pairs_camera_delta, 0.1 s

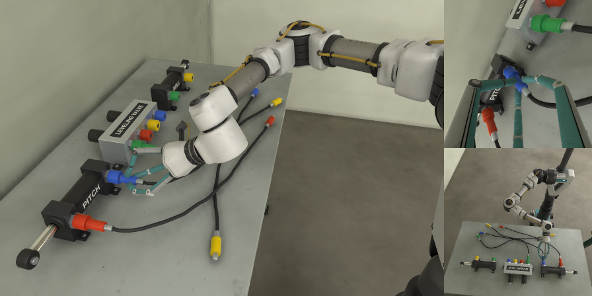R -227 74 856, -80 31 51, 54 74 40, 15, tips 0 -9 197, 13 8 198, -14 9 198. Base. Camera 644, 0 -79 -61

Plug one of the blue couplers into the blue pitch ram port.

position x=-14 y=-3 z=+2 rotation rx=+0.0 ry=+0.0 rz=+0.1 grip=+24 thumb thumb_x=+0 thumb_y=+18 thumb_z=-6 index index_x=-47 index_y=-18 index_z=-26 middle middle_x=+46 middle_y=-20 middle_z=-26 | base forward=+0 left=+0 turn_left=+0.0
